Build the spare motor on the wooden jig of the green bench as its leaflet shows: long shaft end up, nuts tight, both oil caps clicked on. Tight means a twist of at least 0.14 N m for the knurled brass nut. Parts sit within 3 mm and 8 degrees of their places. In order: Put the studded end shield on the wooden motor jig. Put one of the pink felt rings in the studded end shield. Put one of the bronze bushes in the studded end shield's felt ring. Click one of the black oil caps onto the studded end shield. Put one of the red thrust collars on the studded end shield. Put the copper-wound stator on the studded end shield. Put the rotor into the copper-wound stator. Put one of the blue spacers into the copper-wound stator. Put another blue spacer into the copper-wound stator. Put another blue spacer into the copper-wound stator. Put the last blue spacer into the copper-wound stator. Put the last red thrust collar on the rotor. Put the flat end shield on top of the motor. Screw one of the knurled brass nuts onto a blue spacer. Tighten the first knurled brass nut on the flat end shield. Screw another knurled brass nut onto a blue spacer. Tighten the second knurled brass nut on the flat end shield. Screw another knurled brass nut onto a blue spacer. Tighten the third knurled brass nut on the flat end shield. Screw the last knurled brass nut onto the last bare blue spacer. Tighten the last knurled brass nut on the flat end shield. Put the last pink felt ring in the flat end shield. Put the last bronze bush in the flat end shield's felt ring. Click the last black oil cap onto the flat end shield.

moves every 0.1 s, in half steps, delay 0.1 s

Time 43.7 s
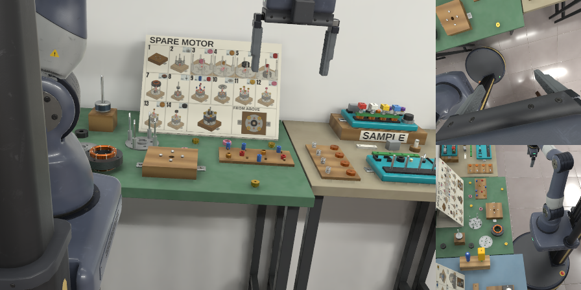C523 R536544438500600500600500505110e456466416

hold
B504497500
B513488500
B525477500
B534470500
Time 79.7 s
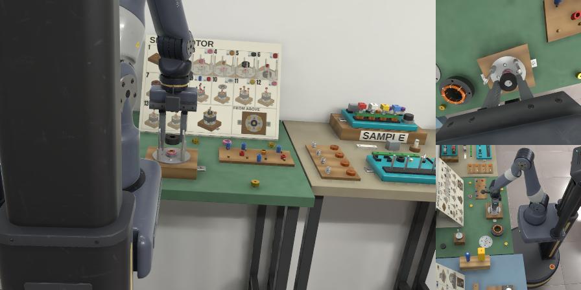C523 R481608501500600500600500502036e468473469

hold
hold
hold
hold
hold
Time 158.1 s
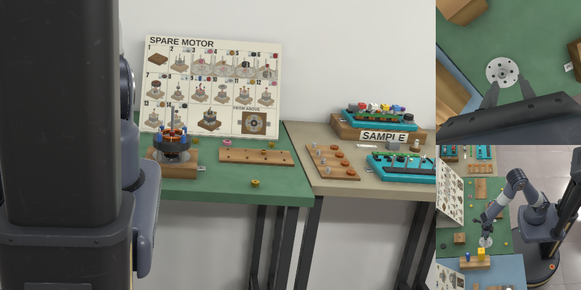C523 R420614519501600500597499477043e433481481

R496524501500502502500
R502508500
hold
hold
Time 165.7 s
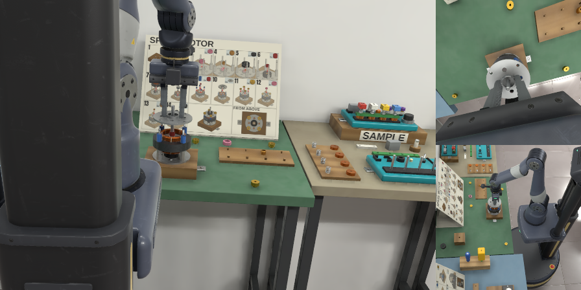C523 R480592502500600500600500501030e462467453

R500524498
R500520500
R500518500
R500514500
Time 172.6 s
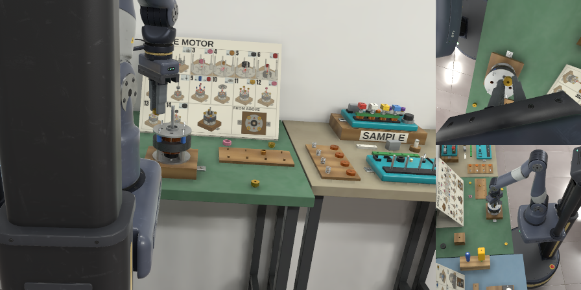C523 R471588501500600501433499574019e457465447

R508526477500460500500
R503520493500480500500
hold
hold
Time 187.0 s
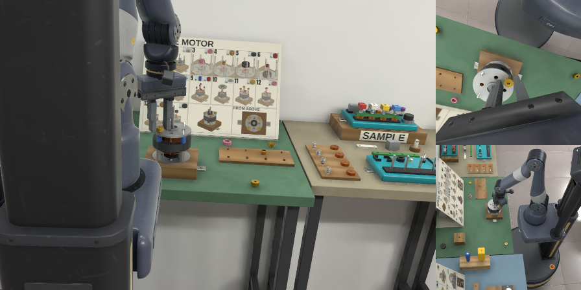C523 R473597494500600501430501429026e459466451

R500498498500394500500
R500498498500396500500
R500500500500396500500
R500500500500396500500
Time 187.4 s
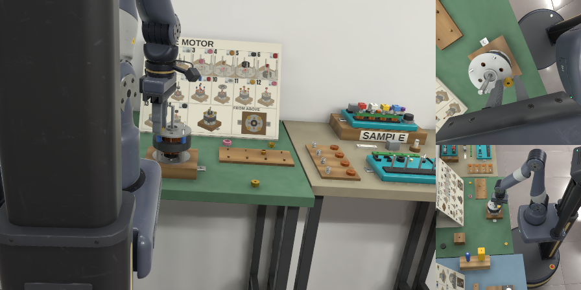C523 R473596494500600501501501400026e459466451

R500500500500396500500
R500500500500396500500
R502500500500396500500
R502498500500396500500
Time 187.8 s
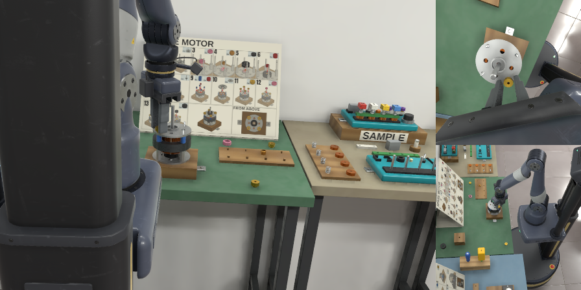C523 R473597494500600501571500430026e460466451

R500498498500396500500
R500500498500398500500
R500500498500398500500
R500500500500396500500
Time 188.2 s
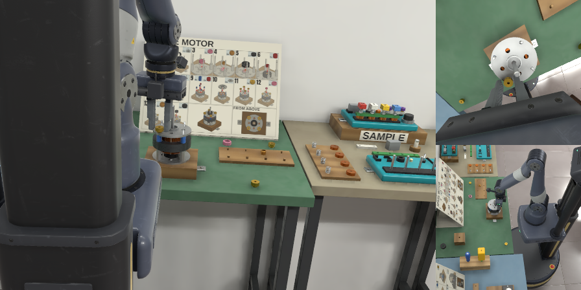C523 R473596494500600501600500501026e460466451

R500500500500396498500
R500500500500394498500
R500498500500396500500
R502498500500396500500
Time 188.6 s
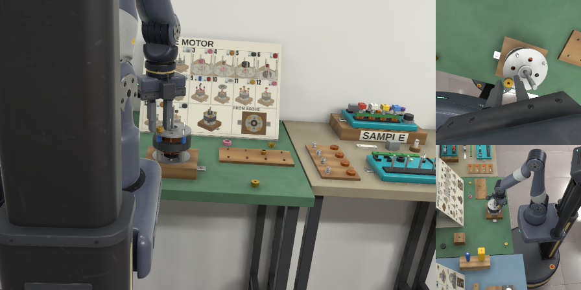C523 R473597494500600501570499572026e459466451

R502500500500398500500
R500500498500398500500
R500500498500396500500
R500500500500394500500
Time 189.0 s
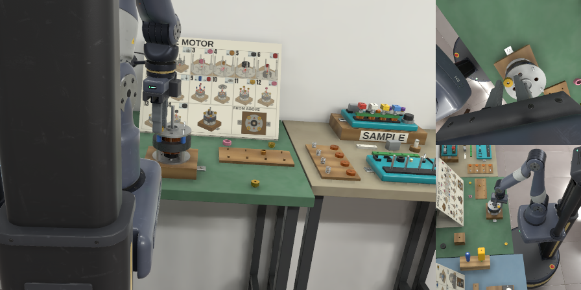C523 R473596494500600500499500600026e459466451

R500500500500396500500
R500498500500420500500
R500498500500462500500
hold
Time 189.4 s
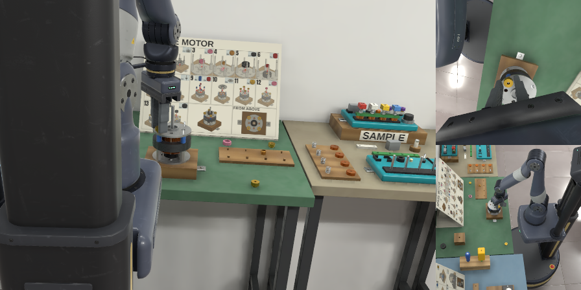C523 R473596494500600500439500579026e459466451

hold
hold
hold
R500502498
hold
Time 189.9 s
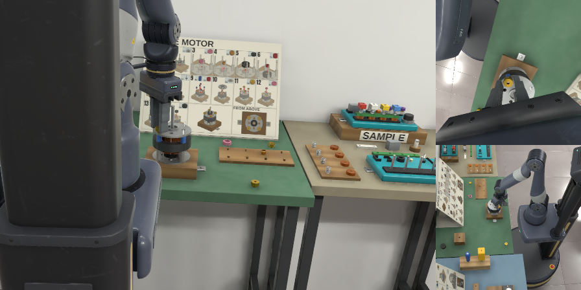C523 R473596494500600500438500578026e459466451

hold
hold
R502500500500500500474
hold
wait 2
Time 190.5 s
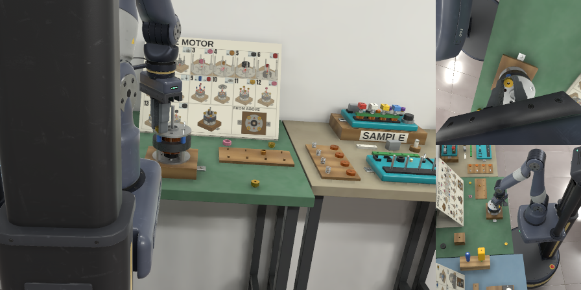C523 R473597494500600500438500578019e460466451

hold
hold
R500498498500524500500
R500498498500566500500
R500498498500594500500
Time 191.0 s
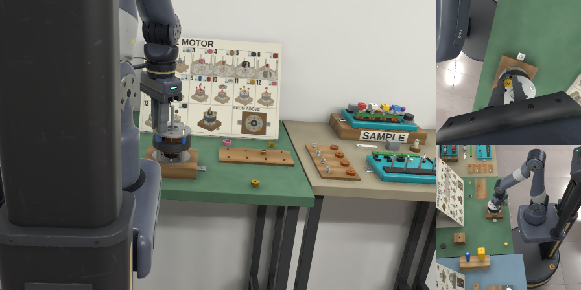C523 R473597494500600500449500586019e460466451

R500498498500604500500
R500498498500604500500
R500498498500602500500
R500498498500604500500
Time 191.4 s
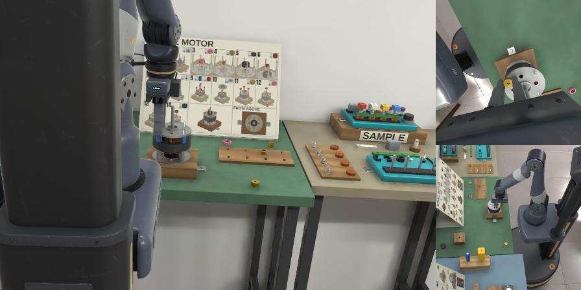C523 R473597494500600500523500597019e460466451

R500498498500606500500
R500498500500604500500
R500498500500604500500
R500498500500606500500
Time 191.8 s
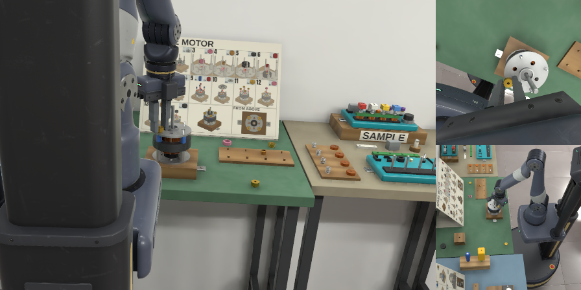C523 R473597494500600500585500552019e460466451

R500498500500604500500
R500498500500604500500
R500498498500604500500
R500498498500604500500
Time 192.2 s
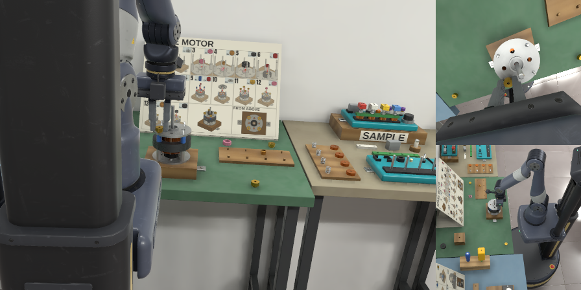C523 R473597494500600501597500476019e460466451

R500498498500604500500
R500498498500604500500
R500498498500602500500
R500498498500602500500
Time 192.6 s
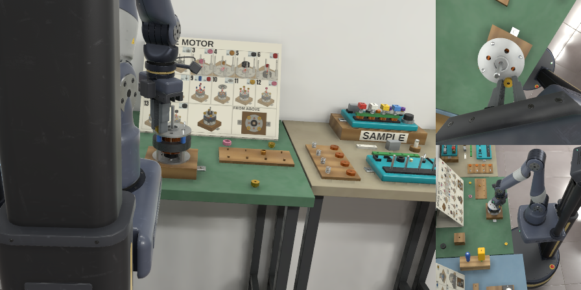C523 R473597494500600501553500415019e460466451

R500498498500606500500
R500498498500604500500
R500498498500602500500
R500498498500604500500
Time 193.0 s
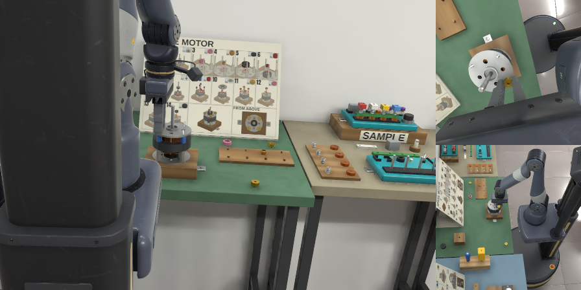C523 R473597494500600500477501403019e460466451

R500498498500604500500
R500498498500604500500
R500498498500604500500
R500498498500604500500
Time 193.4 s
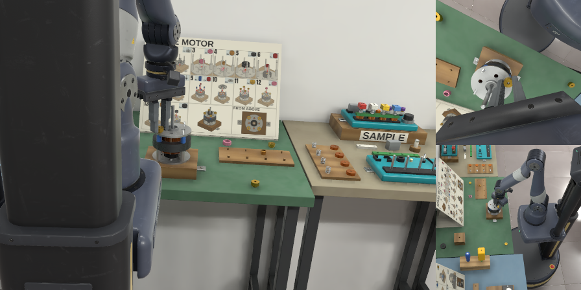C523 R473597494500600500415500448019e460466451

R500498498500606500500
R500498498500580500500
R500498498500540500500
hold
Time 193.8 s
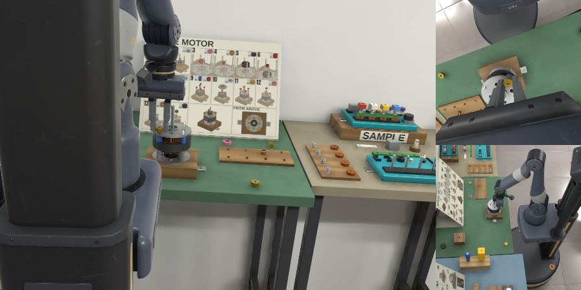C523 R473597494500600500400500510019e460466451

hold
R500498498500498500510
R500498498500498500507
hold
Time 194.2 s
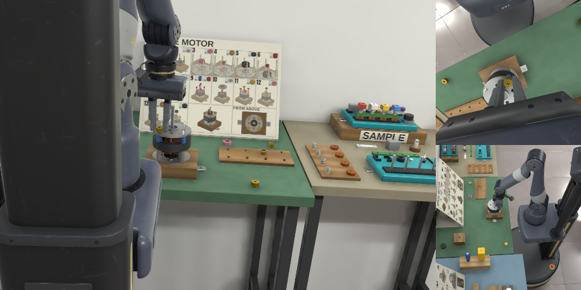C523 R473597494500600500401500511026e460466451

R500500500500468500500
R500500500500426500500
R502500500500402500500
R502500500500396500500
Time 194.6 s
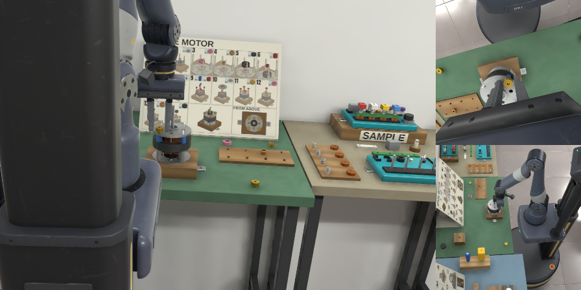C523 R473597494500600500403500475026e460466451

R500500500500398500500
R500500500500396500500
R500500500500394500500
R500498500500396500500
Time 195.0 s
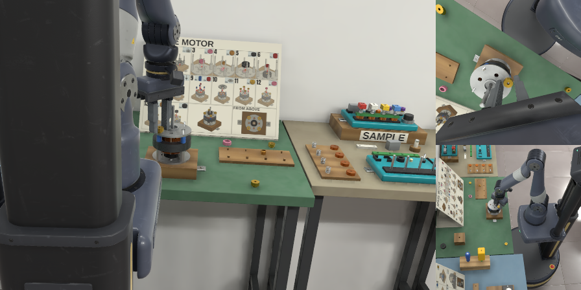C523 R473597494501600500449501414026e460466451

R500498500500398500500
R500500500500396500500
R500500498500394500500
R500500498500396500500
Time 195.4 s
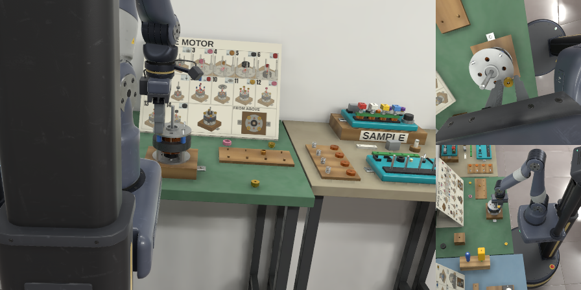C523 R473597494501600501524501403026e459466451

R502498500500396500500
R502500500500398500500
R500500500500396500500
R500500500498394500500
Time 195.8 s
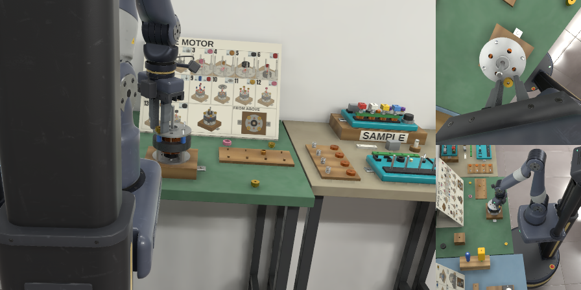C523 R473597494500600501585500448026e460466451

R500498500498394500500
R500500500500398500500
R500500498500398500500
R500500498500396500500
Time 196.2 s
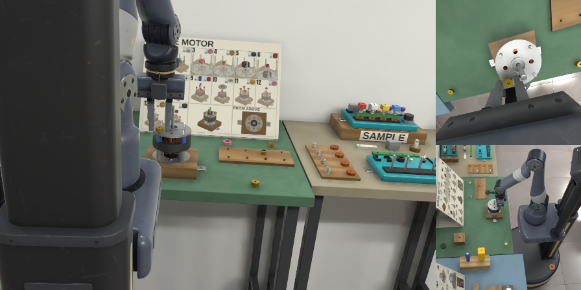C523 R473597494500600501597500524026e460466451

R500498500500396500500
R502498500500396500500
R502500500500396500500
R500500500500396500500
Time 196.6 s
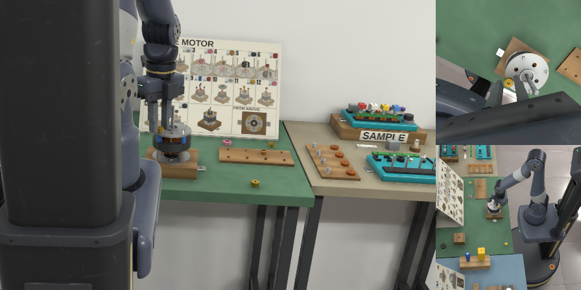C523 R473597494500600500551500586026e460466451

R500500500500396500500
R500500498500398500500
R500500498500396500500
R500498500500398500500
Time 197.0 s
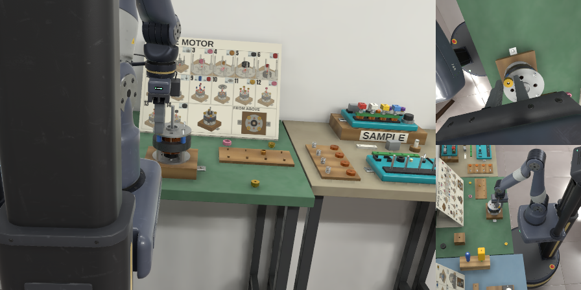C523 R473597494500600500476500597026e460466451

R500498500500426500500
R500500500500468500500
hold
hold
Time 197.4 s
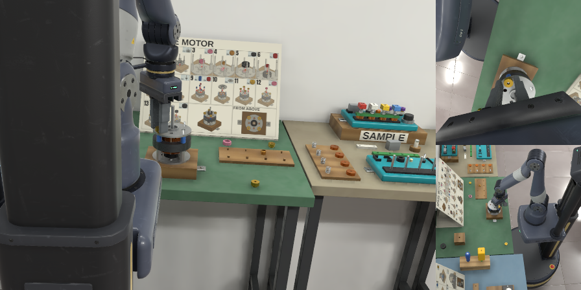C523 R473597494500600500437500578026e459466451

R502498500500500500474
hold
R500500498
hold
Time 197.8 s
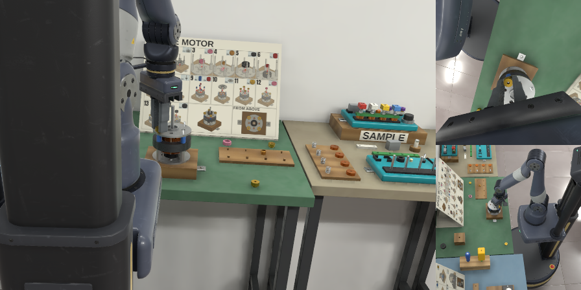C523 R473596494500600500437500578019e460466451

R500500498500502500500
R500500498500532500500
R500500498500574500500
R500500498500598500500
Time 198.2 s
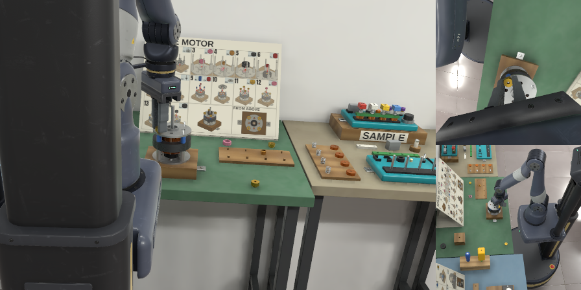C523 R473596494500600500461500592019e459466451

R500500498500602500500
R500500498500602500500
R500500500500604500500
R500500500500606500500
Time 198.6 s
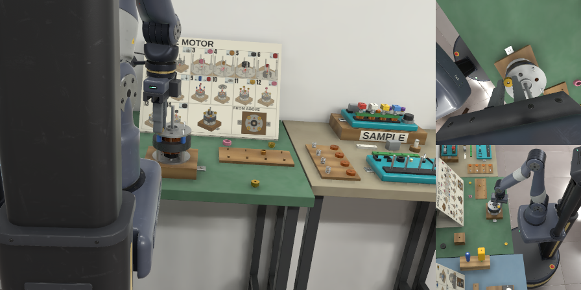C523 R473597494500600500536500593019e460466451

R500500500500604500500
R500500500500604500500
R500500500500606500500
R500500500500604500500
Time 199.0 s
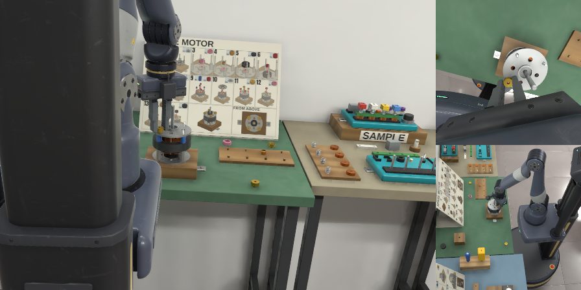C523 R473597494500600500592500540019e460466451

R500500500500604500500
R500500500500602500500
R500500500500604500500
R500500500500604500500
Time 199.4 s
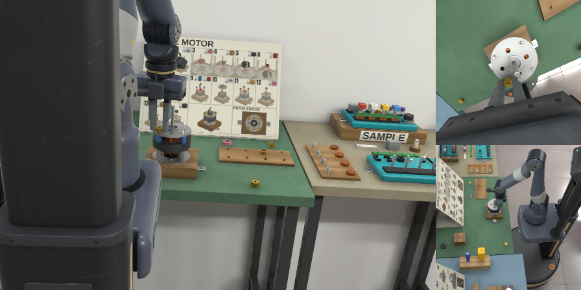C523 R473597494500600500593500463019e460466451

R500500500500604500500
R500500500500606500500
R500500500500602500500
R500500500500602500500
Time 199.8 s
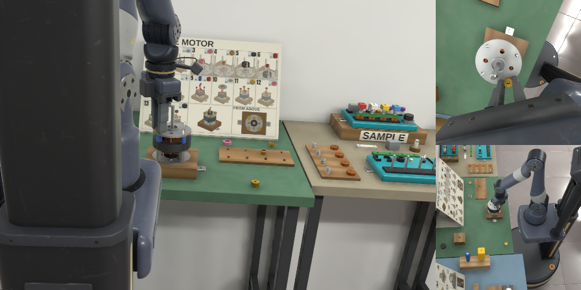C523 R473597494500600501540501408019e459466451

R502500498500604500500
R502500498500604500500
R500500498500604500500
R500500500500604500500
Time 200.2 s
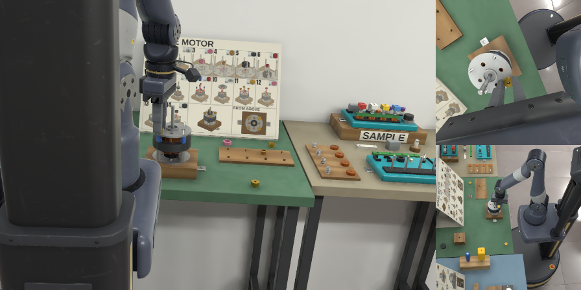C523 R473597494500600501464501407019e459466451

R500500500500604500500
R500500498500604500500
R500500498500604500500
R500500498500604500500
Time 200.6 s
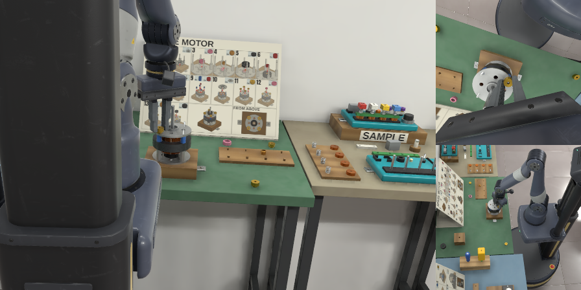C523 R473597494500600501408501460019e459466451

R500500498500604500500
R500500498500574500500
R500500498500530500500
hold
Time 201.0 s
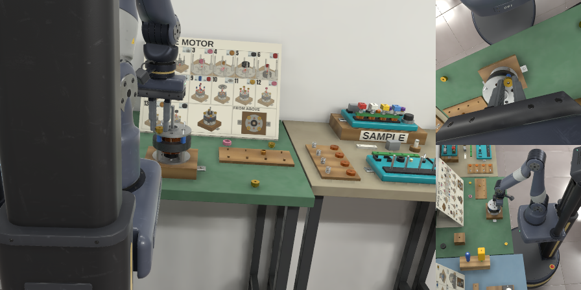C523 R473597494501600501401500511019e459466451

hold
R500500498500500500510
R500500498500500500507
hold
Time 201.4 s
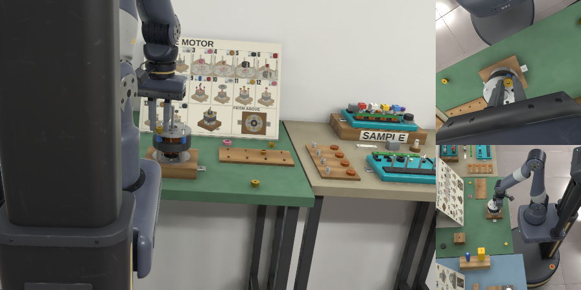C523 R473597494501600500401500512026e459466451

hold
R500500500500486500500
R500500500500448500500
R500500500500412500500
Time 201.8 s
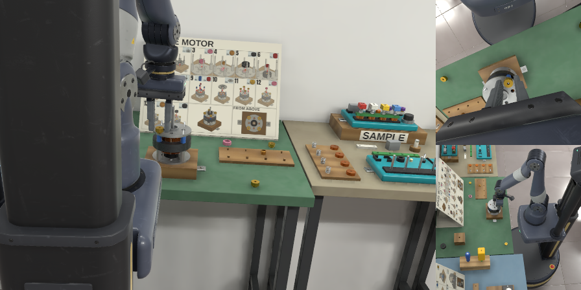C523 R473597494501600500400501494026e459466451

R502500500500398500500
R502500500500396500500
R500498500500396500500
R500498500500394500500
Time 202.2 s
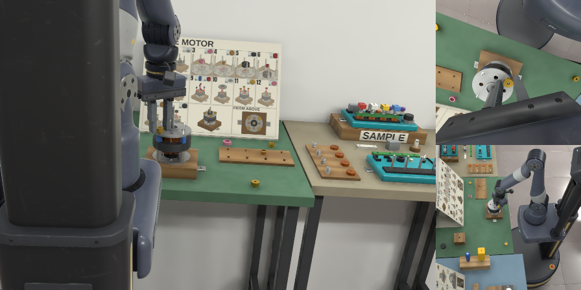C523 R473597494501600501433501426026e459466451

R500500500500396500500
R500500500500396500500
R500500500500396500500
R500500500500396500500
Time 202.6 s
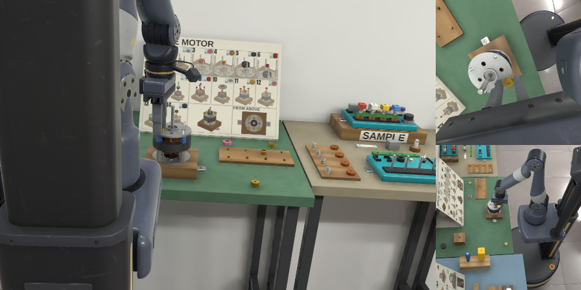C523 R473597494500600501506501400026e459466451

R500500498500398500500
R500498498500396500500
R502498500500396500500
R502500500500396500500
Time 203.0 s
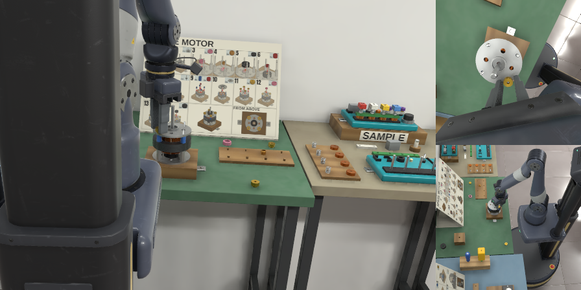C523 R473597494500600501574501433026e459466451

R500500500500396500500
R500500500500396500500
R500500500500396500500
R500500498500396498500
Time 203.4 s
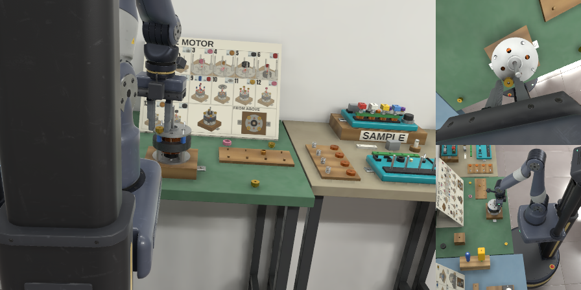C523 R473597494500600501600500505026e460466451

R500498498500396498500
R500498500500396500500
R502500500500396500500
R502500500500396500500
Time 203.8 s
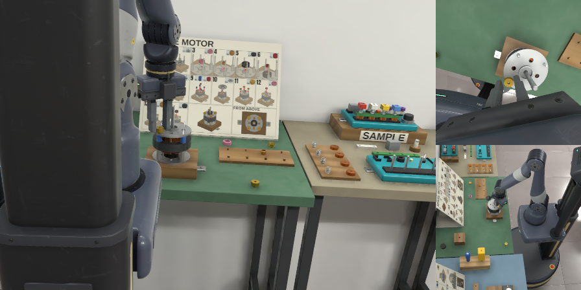C523 R473597494500600501567499574026e460466451

R500500500500396500500
R500500500500396500500
R500500498500396500500
R500498498500396500500
